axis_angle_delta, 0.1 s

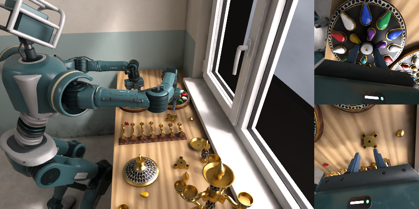R 497 -363 780, -1 0 -100, 54 -84 0, 40. L 520 -87 735, 0 0 -100, 86 -51 0, 43. Base. Camera -339 -916 1505, 65 50 -57, 61 -79 0

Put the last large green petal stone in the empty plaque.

right position: 2.9 -2.5 0.0; rotation: 0.00 0.00 1.00 11.5
left position: 0.3 1.2 1.6; rotation: -0.03 -0.62 0.79 0.1; gripper: 5.1
base: 0.0 0.0 0.0
